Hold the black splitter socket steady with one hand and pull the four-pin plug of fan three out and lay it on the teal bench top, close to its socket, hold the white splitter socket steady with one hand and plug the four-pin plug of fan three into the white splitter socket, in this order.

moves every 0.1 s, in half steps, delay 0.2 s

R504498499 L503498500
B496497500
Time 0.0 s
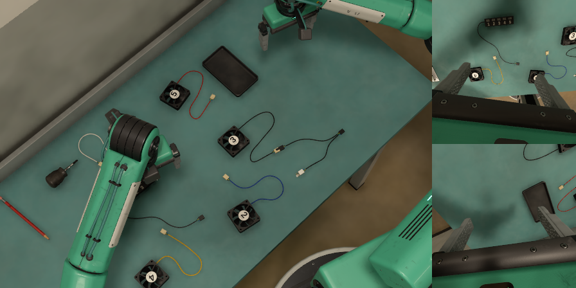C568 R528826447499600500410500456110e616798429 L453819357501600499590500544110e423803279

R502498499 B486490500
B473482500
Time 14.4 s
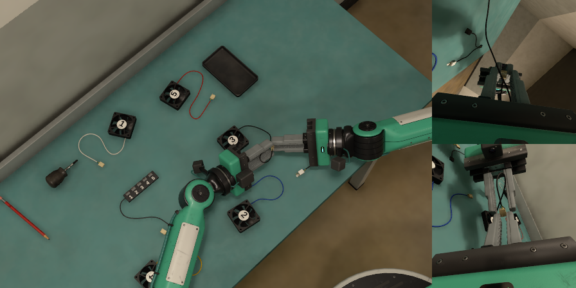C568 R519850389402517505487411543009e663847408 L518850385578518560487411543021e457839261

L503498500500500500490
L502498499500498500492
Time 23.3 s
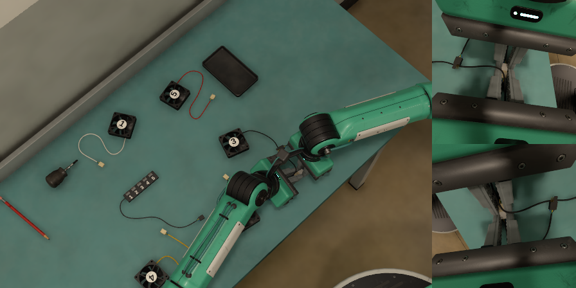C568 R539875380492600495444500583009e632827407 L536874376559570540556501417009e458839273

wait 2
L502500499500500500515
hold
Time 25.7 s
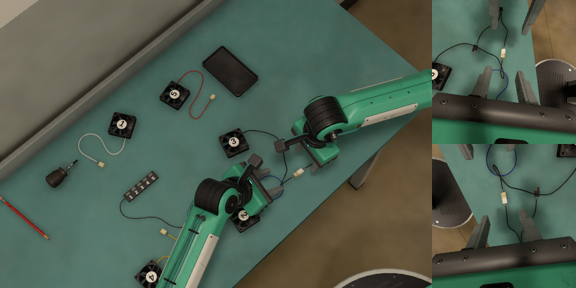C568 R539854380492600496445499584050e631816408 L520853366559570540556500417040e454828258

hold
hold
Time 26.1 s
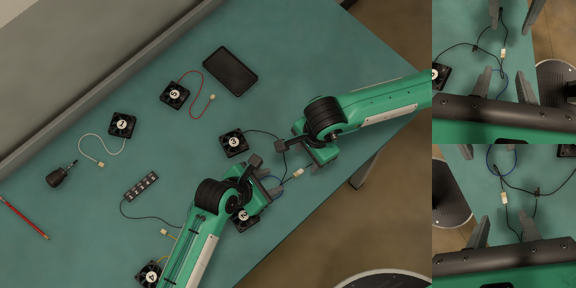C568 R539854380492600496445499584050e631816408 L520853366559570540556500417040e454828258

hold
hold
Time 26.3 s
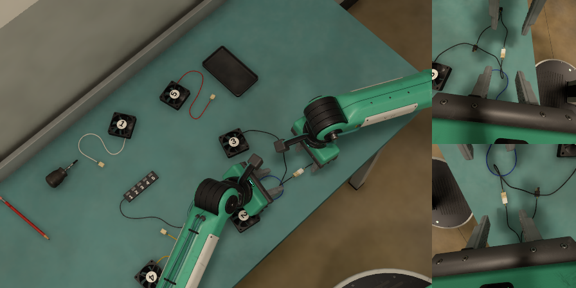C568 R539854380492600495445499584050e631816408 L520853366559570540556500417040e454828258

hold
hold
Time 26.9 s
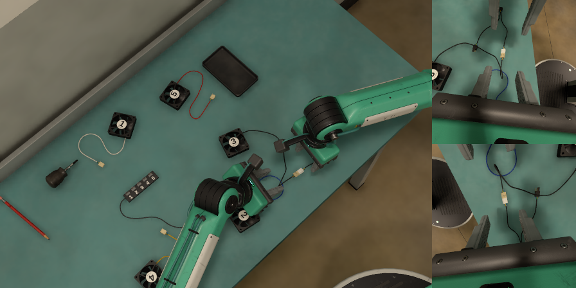C568 R539854380492600495445499584050e631816408 L520853366559570540556500417040e454828258

hold
hold
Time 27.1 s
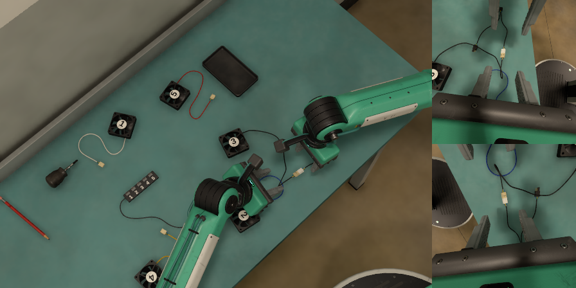C568 R539854380492600495445499584050e631816408 L520853366559570540556500417040e454828258

hold
hold
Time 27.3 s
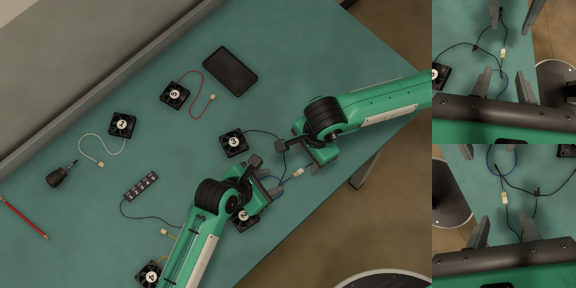C568 R539854380492600495445499584050e631816408 L520853366559570540556500417040e454828258

hold
hold
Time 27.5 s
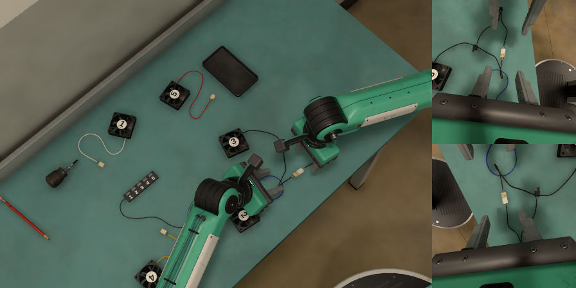C568 R539854380492600495445499584050e631816408 L520853366559570540556500417040e454828258

hold
hold
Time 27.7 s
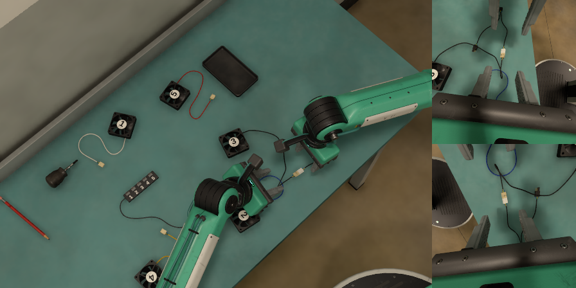C568 R539854380492600495445499584050e631816408 L520853366559570540556500417040e454828258

hold
hold
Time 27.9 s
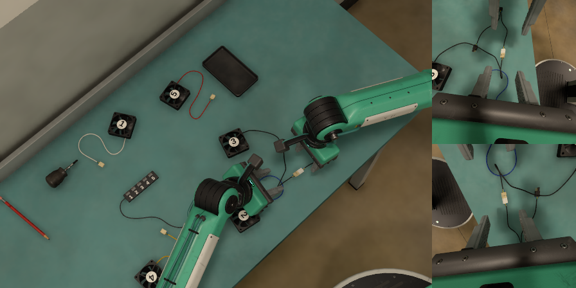C568 R539854380492600495445499584050e631816408 L520853366559570540556500417040e454828258

hold
hold
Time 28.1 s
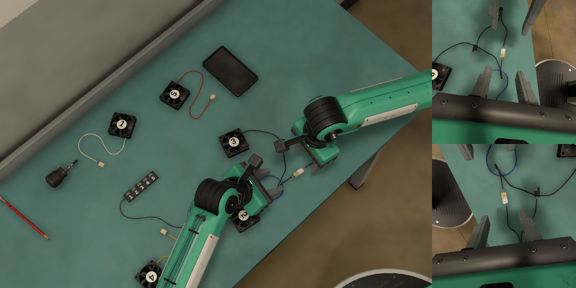C568 R539854380492600495445499584050e631816408 L520853366559570540556500417040e454828258

hold
hold
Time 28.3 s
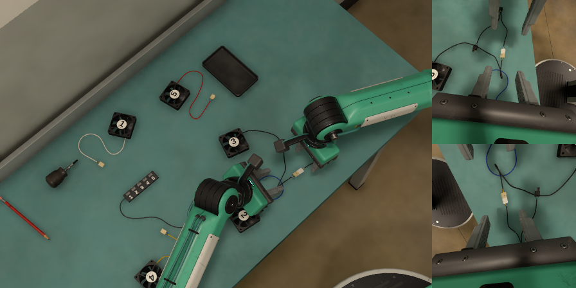C568 R539854380492600495445499584050e631816408 L520853366559570540556500417040e454828258

done
